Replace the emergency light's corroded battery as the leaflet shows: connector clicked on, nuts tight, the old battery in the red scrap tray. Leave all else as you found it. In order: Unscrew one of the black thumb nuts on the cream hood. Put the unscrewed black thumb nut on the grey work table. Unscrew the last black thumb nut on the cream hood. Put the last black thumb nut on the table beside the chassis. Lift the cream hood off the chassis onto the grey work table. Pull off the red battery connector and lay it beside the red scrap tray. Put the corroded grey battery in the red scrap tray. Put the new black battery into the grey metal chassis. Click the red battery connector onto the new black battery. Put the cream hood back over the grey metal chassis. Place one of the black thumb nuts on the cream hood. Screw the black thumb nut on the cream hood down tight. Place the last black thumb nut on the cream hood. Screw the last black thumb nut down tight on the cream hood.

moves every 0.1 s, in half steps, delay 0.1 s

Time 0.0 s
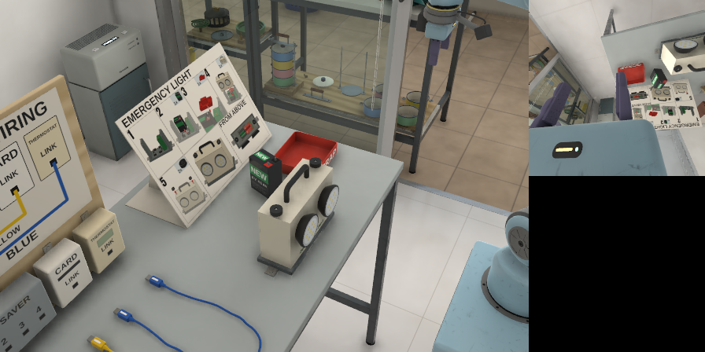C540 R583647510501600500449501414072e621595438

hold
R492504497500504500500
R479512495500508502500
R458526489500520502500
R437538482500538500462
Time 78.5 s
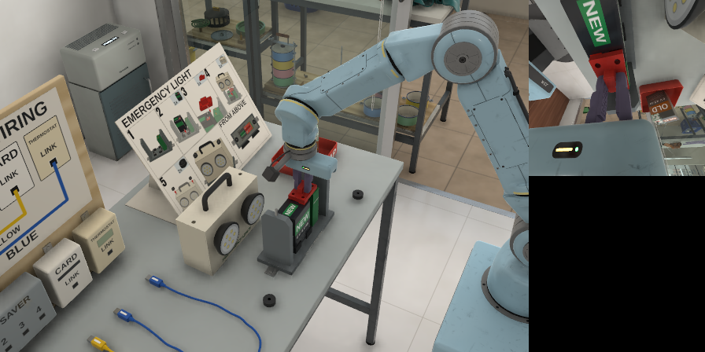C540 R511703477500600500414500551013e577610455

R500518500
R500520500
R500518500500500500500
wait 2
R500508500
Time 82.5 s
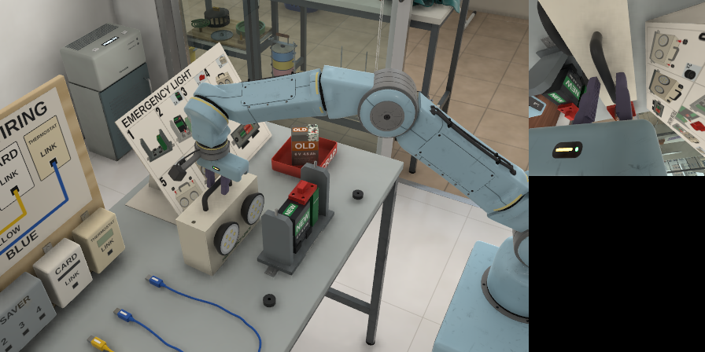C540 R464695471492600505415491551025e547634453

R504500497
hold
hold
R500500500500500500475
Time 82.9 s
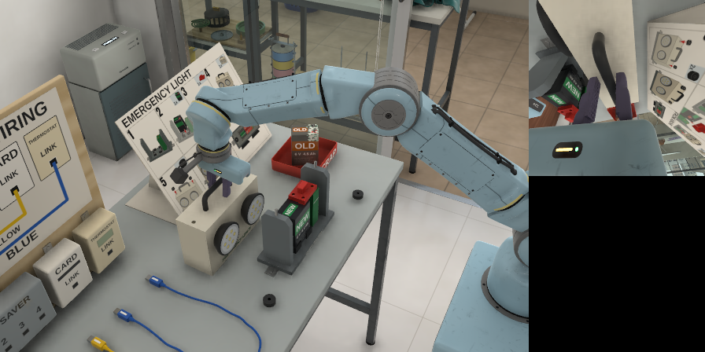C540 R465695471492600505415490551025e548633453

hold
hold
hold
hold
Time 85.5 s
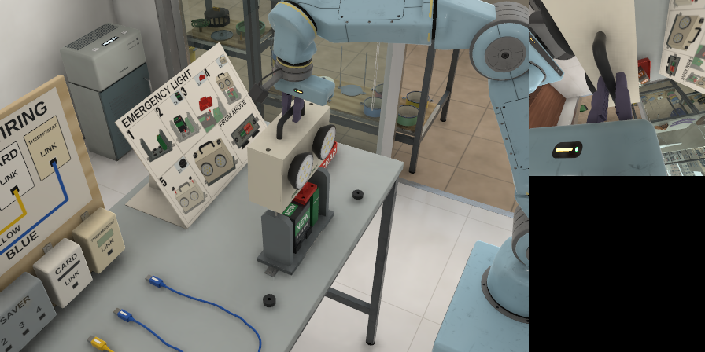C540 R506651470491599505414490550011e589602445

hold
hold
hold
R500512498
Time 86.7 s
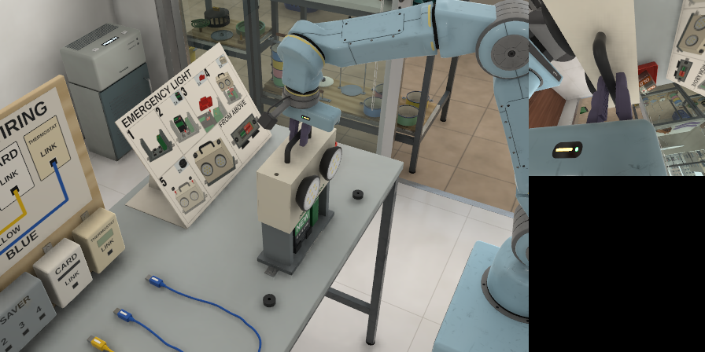C540 R509667470491599505414490550011e589602445

R497572504
R498564502
R500560500
R500546500
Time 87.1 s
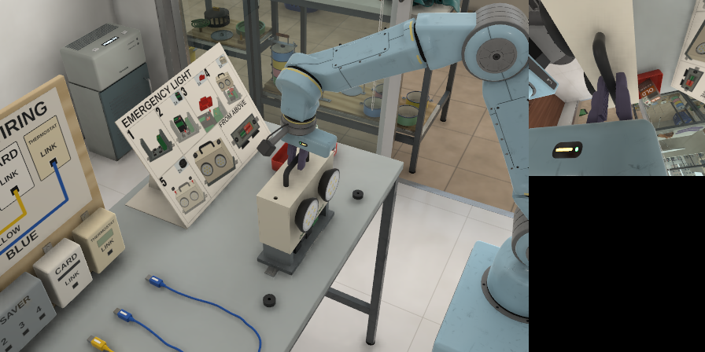C540 R507683471491599505414490550011e585604447

R502530500500500498500
R502522500
R500518500
R500510500
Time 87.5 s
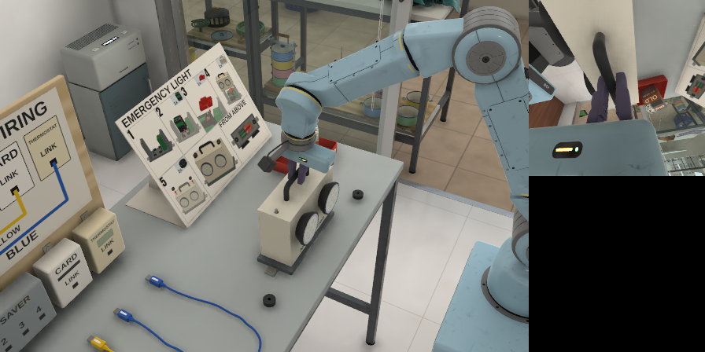C540 R508691471492600505414490550011e582606448

hold
hold
R502502500500500500515
hold
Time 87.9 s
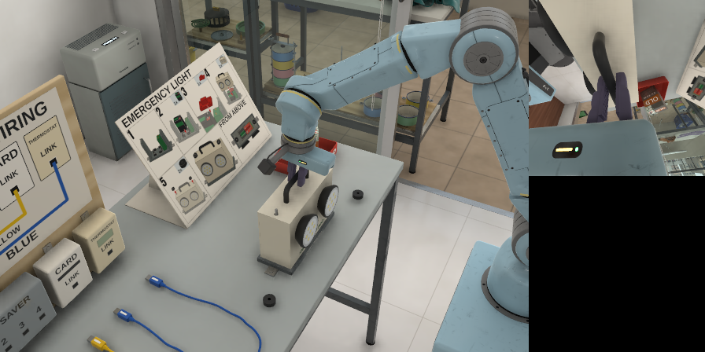C540 R507692471492600505414490550011e581606448

hold
hold
R498498500
R496486501
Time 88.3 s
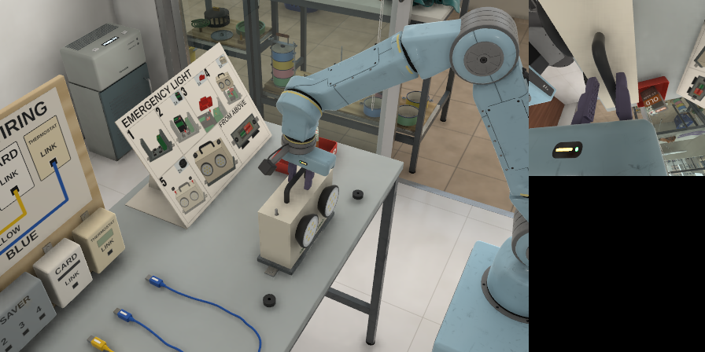C540 R508693471492600505414491550026e582606448

R494470501
R494438497502498500500
R492422485502494500500
R482452454500488498500
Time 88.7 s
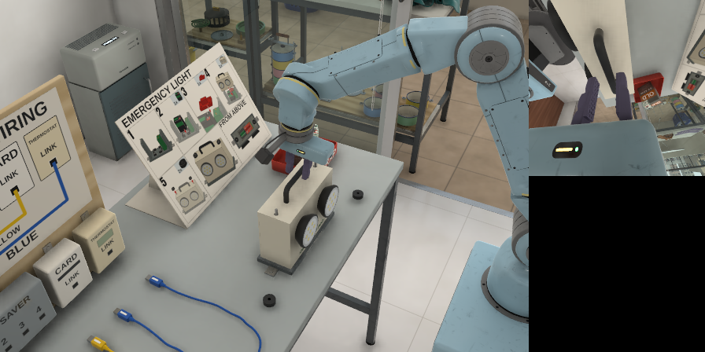C540 R506683471492600505413490549026e583605447

R470498423499482496508
R463530406499474496500
R465542404499464496500
R466546408501456494500e457522492
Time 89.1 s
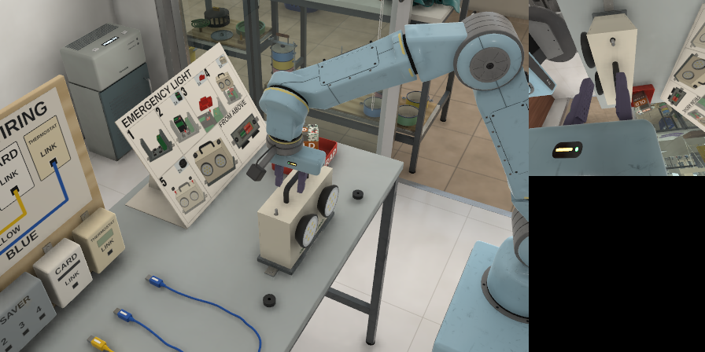C540 R500683454493600504406493534034e581606443

R466548410501450494500
R468552413499448494500
R471562415497448494500
R474576429497454496500
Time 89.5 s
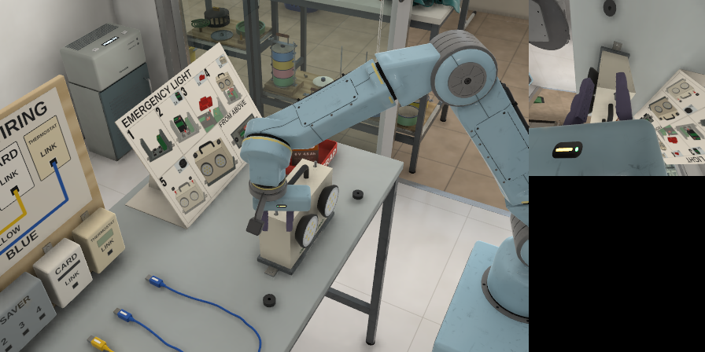C540 R493694435497600502400497497034e570611441

R478586442497462496500
R485594460500474498500
R490594473500482498500
R496572486500490500500
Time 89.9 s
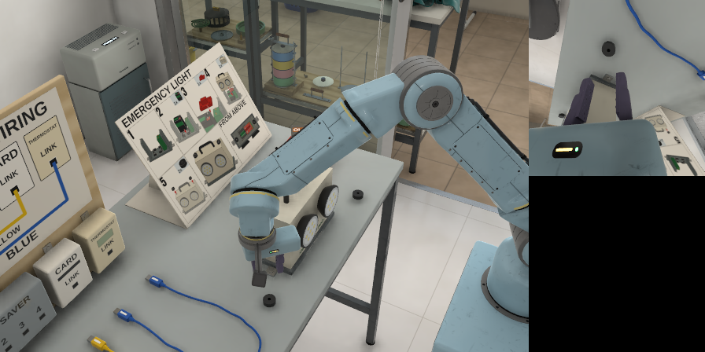C540 R488713423500600501404500472034e558620438

R499548494500494500500
R502522500
R500506502
hold
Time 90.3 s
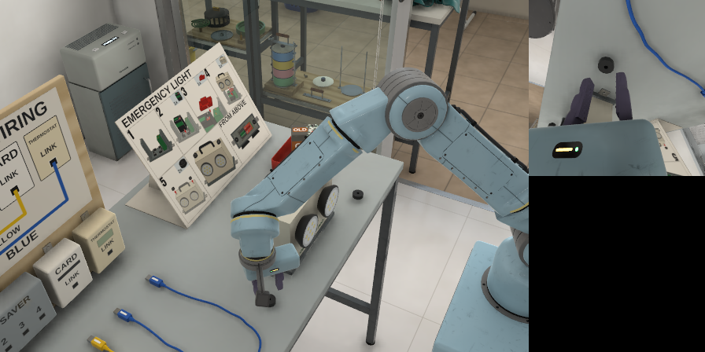C540 R488722422500600501405500468034e553625438

hold
R500510502
R503524504
R503538504
R504544503
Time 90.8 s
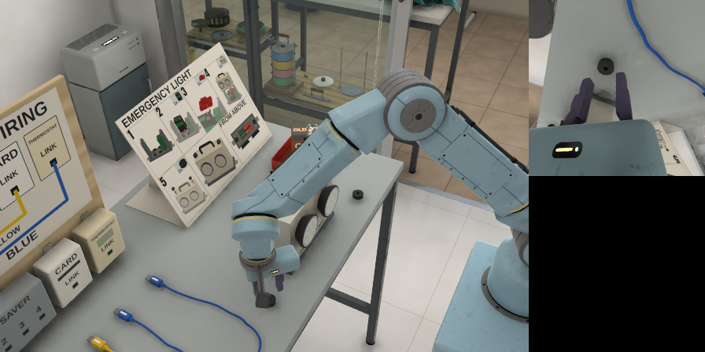C540 R488725423500600501405500468034e552626438

R503538504
R502528502
R502514502
R504504501
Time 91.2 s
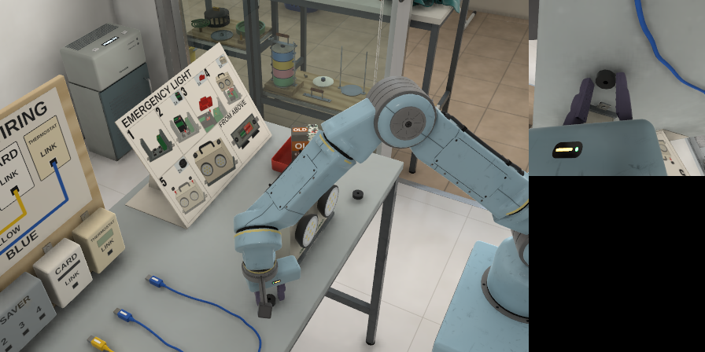C540 R489733423500600501405500468034e549629438

hold
R502500502
R500500502498500500479
R500498500
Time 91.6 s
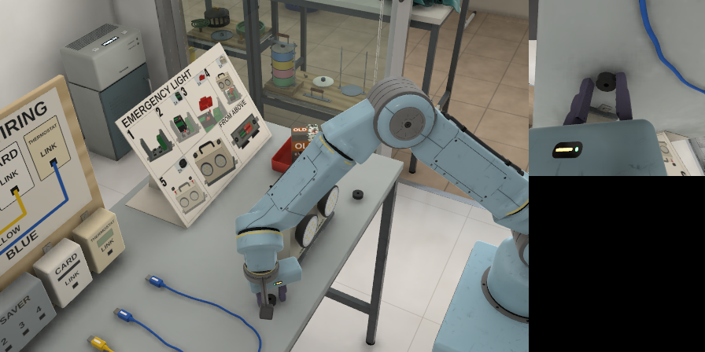C540 R489733424500600501405500468034e549629438

R500500500500500500500
R500500498
hold
hold
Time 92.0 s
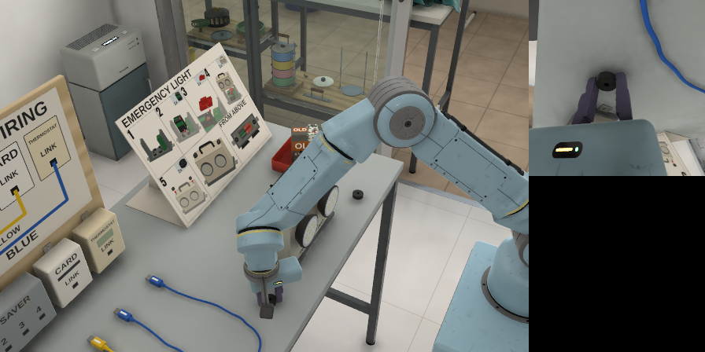C540 R489733424500600500405500468026e549629438

hold
hold
R500484500
R500464500e515484508
R500438500500498500500
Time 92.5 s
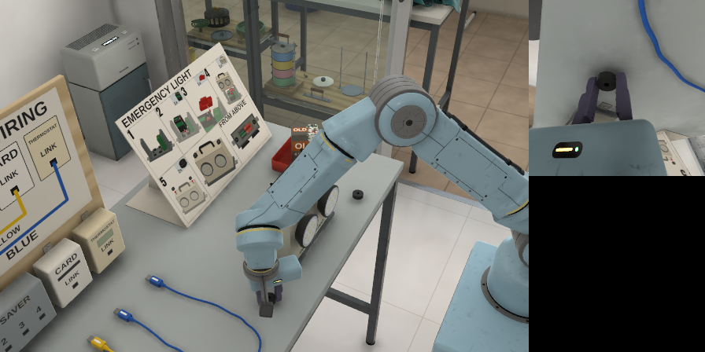C540 R489731424500600500405500468026e549629438

R500416502500496500500
R503402504500492500500
R503400510500490500500
R503400520500486500500
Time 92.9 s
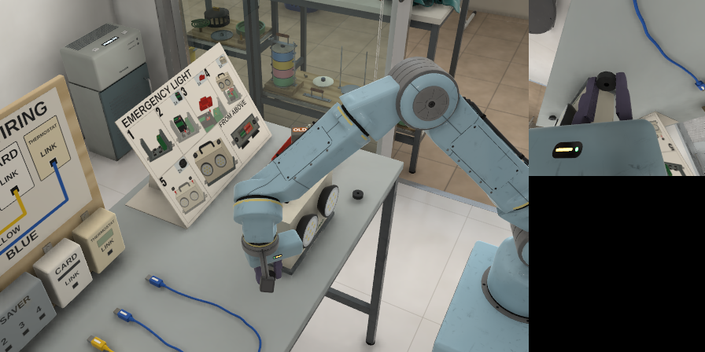C540 R490713424500600500407500464026e557621439

R506404529500484500500
R510416547500486498500
R515426565500488500500
R517450581500490500500
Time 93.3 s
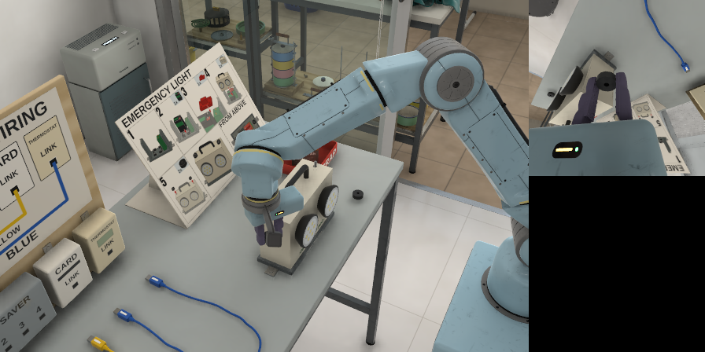C540 R492693432500600500411500454026e566614442

R517472582500492500500
R513490565
R510498543
R505502522
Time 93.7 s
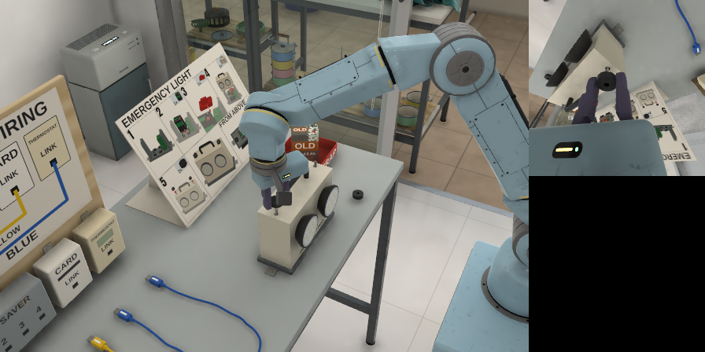C540 R495687448500600500413500450026e572611448

hold
hold
hold
R498514502
R497526504
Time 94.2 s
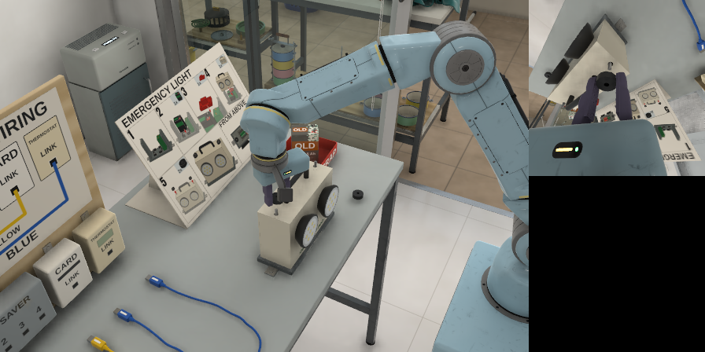C540 R495687450500600500413500450026e572611449

R495530505
R497526504
R498520502
R500516502e495506509
